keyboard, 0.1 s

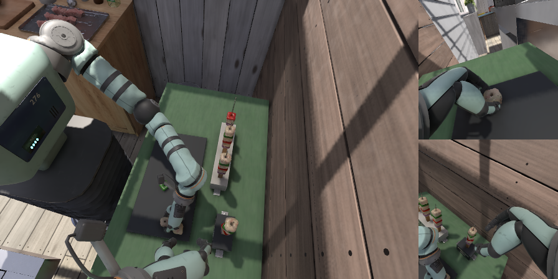R -17 378 22, -1 91 42, 100 0 1, 19, tips 13 17 104, 13 62 105, 5 36 62. L -103 718 104, -45 89 -4, -8 0 100, 12, tips 13 -22 104, 12 -57 105, 5 -36 56. Base. Camera 751, 5 86 51, 100 -6 0

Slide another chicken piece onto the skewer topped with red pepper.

L> r3 x12
